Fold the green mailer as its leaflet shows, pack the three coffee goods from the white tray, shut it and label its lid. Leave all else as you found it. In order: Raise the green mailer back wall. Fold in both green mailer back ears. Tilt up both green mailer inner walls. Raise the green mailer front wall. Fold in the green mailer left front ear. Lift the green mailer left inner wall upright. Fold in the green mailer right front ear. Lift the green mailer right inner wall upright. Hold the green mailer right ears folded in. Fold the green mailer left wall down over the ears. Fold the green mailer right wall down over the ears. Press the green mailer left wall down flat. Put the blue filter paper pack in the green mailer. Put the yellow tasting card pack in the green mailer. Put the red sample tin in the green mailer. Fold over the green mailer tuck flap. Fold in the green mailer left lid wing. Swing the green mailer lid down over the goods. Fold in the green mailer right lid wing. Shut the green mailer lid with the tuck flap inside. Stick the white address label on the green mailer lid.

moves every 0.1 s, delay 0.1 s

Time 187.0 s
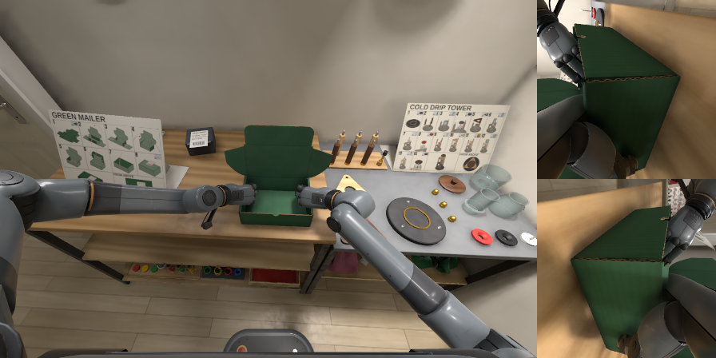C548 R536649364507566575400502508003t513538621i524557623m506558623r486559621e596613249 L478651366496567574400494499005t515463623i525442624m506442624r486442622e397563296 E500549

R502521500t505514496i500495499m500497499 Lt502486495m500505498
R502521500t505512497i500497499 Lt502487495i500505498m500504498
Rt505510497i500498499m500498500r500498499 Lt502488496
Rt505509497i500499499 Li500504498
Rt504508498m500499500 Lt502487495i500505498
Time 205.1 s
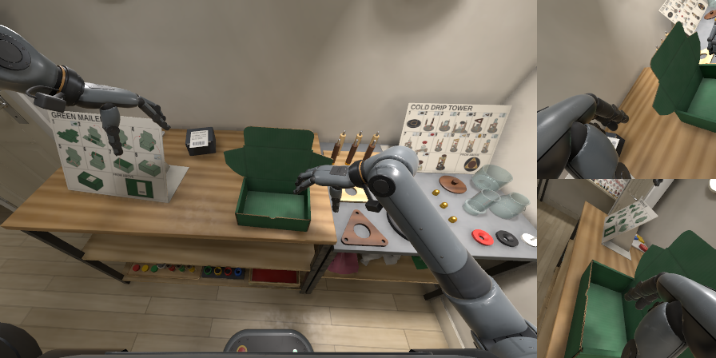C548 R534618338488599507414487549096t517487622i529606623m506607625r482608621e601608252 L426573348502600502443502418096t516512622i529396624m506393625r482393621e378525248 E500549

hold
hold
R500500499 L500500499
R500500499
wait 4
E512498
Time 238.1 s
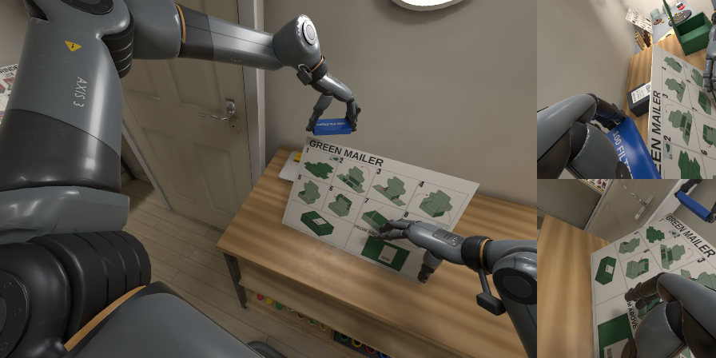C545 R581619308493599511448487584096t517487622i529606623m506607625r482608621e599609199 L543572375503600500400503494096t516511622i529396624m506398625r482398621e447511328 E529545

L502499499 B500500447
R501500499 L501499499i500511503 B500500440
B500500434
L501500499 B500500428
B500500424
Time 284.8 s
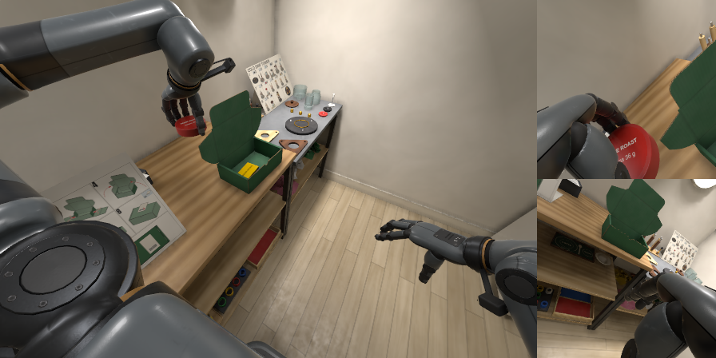C545 R581618308493599511448486584096t517487622i529606623m506607625r482608621e599609200 L448571377498600502573503432071t517497624i528410625m506407625r484414621e398526301 E529545

B500500433
L499499499 B500500440
B500500448
B500500457
R499500500 L499500500 B500500468
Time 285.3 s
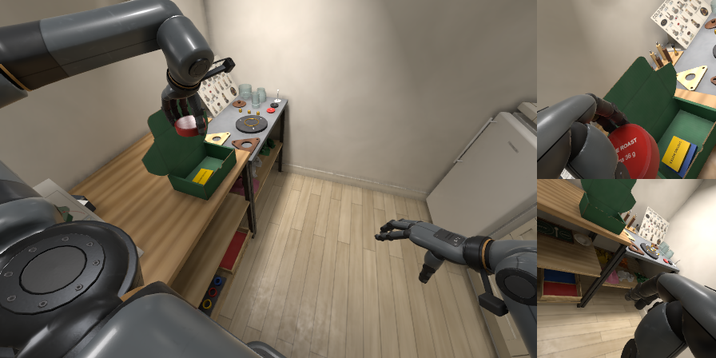C545 R581618308493599512448486584096t517487622i529606623m506607625r482608621e599609202 L447571377498600502573503432071t517497624i528410625m506407625r484414621e397526299 E529545

B500500480
R499499501 L498500499 B500500492
R498499501 L497500499
hold
R500500500
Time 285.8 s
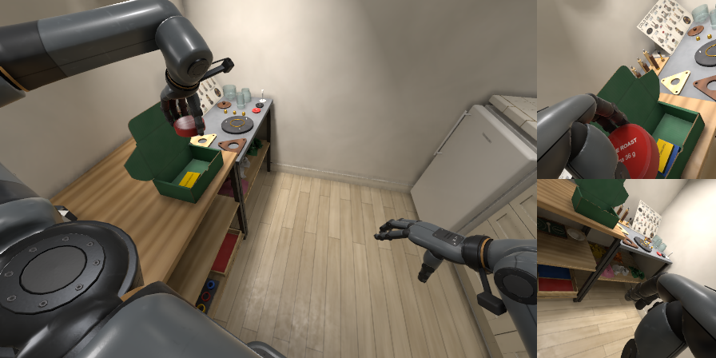C545 R581618308493599511448486584096t517487622i529606623m506607625r482608621e599609201 L447571377498600502573503432071t517497624i528410625m506407625r484414621e398526300 E529545

hold
hold
hold
hold
L493514517500494500500
L486528534500487500500
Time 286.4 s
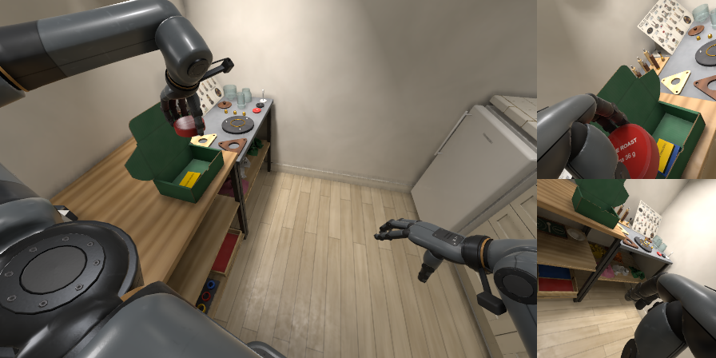C545 R581618308493599512448486584096t517487622i529606623m506607625r482608621e599609201 L447572378498600502574503433071t517497624i527410625m506408625r484414621e399526303 E529545

L484535541500485500500
L484535542500485500500
L483534540500485500500
L483534538501485500500
L484536537501486500500
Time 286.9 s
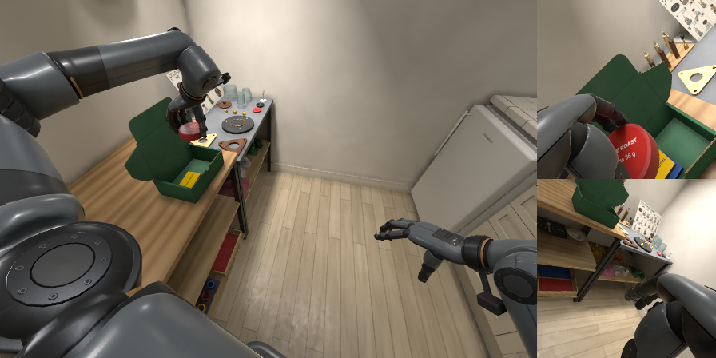C545 R581618308493599512448487584096t517487622i529606623m506607625r482608621e599609200 L439588397498600500588502453071t517497624i528410625m506407625r484414621e407532315 E529545

L485538535501489500500
L486541532501492500500
L487543528501494500500
L489546523
L491545518
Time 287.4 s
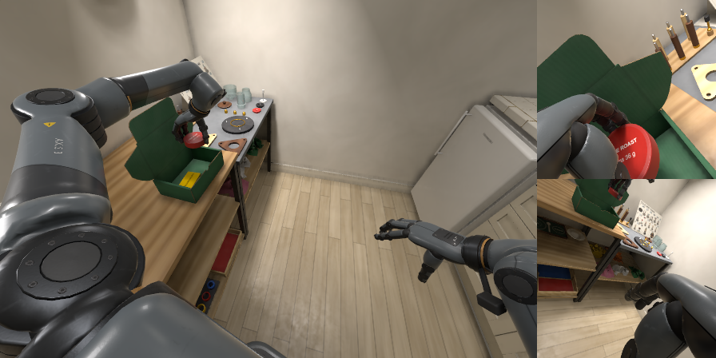C545 R581618308493599512448486584096t517487622i529606623m506607625r482608621e599609200 L430612416498600500596502472071t517497624i528410625m506407625r484414621e421546329 E529545

L494529510
L498510504
hold
hold
hold
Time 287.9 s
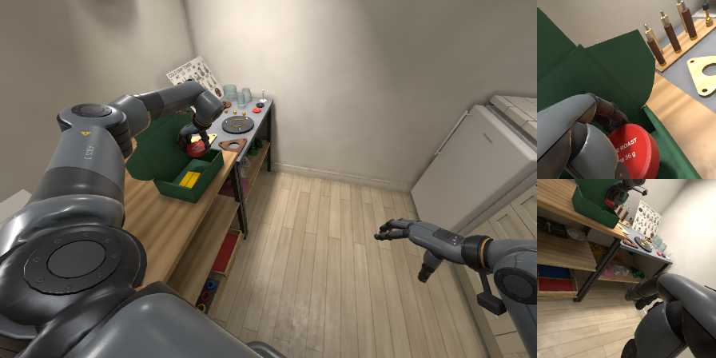C545 R581618308493599512448486584096t517487622i529606623m506607625r482608621e599609201 L428622420498600500596502471071t517497624i527410625m506407625r484414621e424550331 E529545

hold
L498500500
hold
hold
L500499500
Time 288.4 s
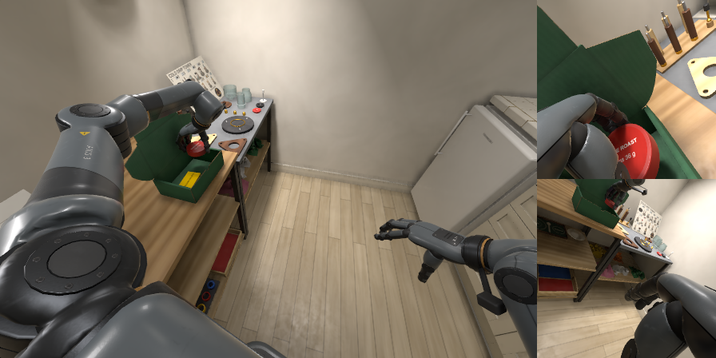C545 R581618308493599512448486584096t517487622i529606623m506607625r482608621e599609201 L428622419498600501596502471071t517497624i527410625m506407625r484414621e424550331 E529545

hold
hold
L500520500
L500540500
L500546500
L500540501
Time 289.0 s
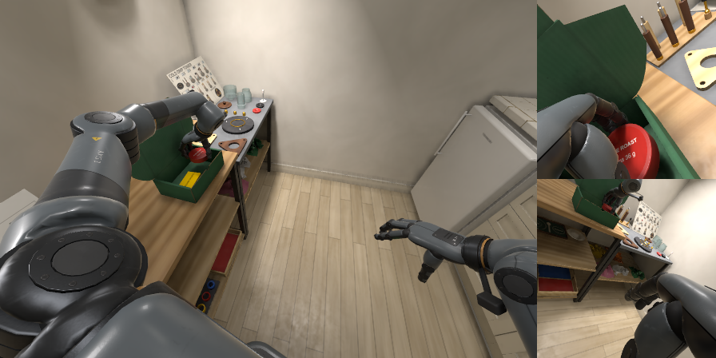C545 R581618308493599512448486584096t517487622i529606623m506607625r482608621e599609201 L428633420498600500596502471071t517497624i527410625m506407625r484414621e426554332 E529545

L500531500
L500523499t501482500i499511500m500506500
L500513499t500494500i500504500m500502500
Lt500501500i500499500m500499500r500499500
Lt500501500i500499500m500499500r500498500
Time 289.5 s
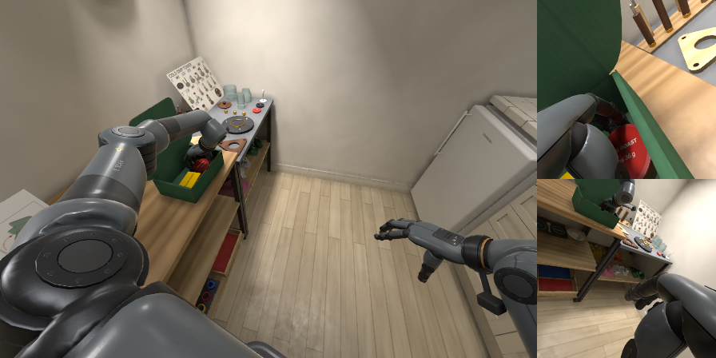C545 R581618308493599512448486584096t517487622i529606623m506607625r482608621e599609201 L428646420498600501596502471075t516499624i528408625m506406625r484413621e431562333 E529545

Lt500501500i500498500m500498500r500497500
Lt500502500i500498500m500498500r500497500
Lt500505500i501493500m500495500r499493500
Lt501507500r499490500
Lr499491500
Lt501502500
hold
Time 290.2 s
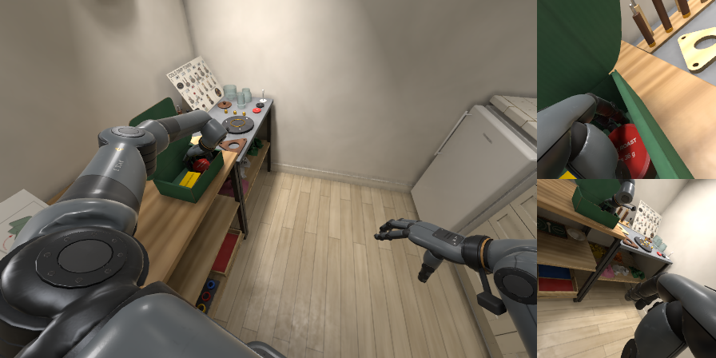C545 R581618308493599512448486584096t517487622i529606623m506607625r482608621e599609201 L428646420498600501596502471089t517506624i528401625m506401625r483402621e431562333 E529545

hold
L500475500
L500450500
L501439499500500499500
L506444497500500498500
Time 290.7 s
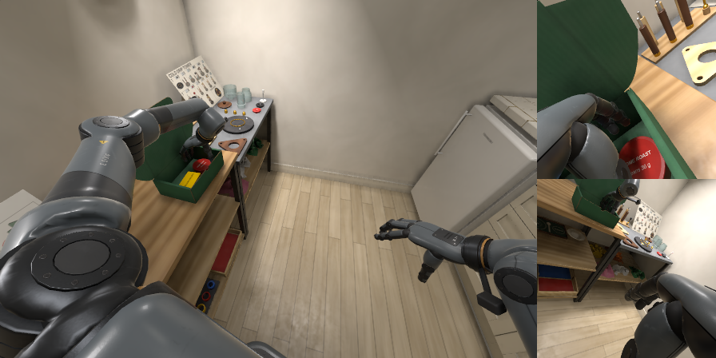C545 R581618308493599511448487584096t517487622i529606623m506607625r482608621e599609200 L428633420498600501596502471088t517506624i528401625m506401625r483401621e427557332 E529545

L516455496500500494500
L528468494500500489500t500501500i500499500m500499500r500499500
L539480492500500484500
L549489489500500480500t500501500i500498500m500498500r500498500
L553494487500500478500
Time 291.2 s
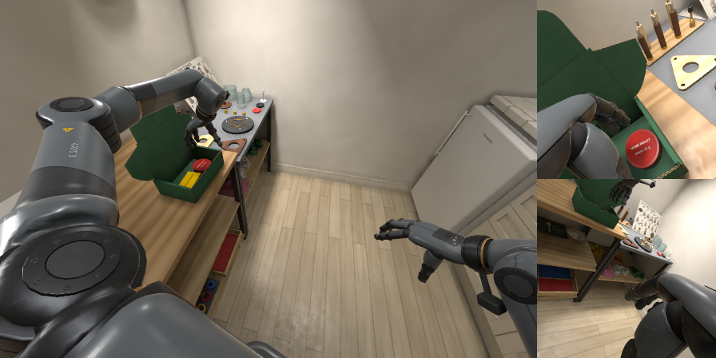C545 R581618308493599511448486584096t517487622i529606623m506607625r482608621e599609201 L446614416521598502594481471091t517507624i528400625m506400625r483400621e420546329 E529545

L555495487500500478500t500501499m500498500r500498500
L555496487500500477500t500501500i500499500
L556497487500500477500t500502499i500499500m500498500r500498500
L555497488500500477500t500502500i500499500e499505500
L556497487500500477500i500499500e500504500
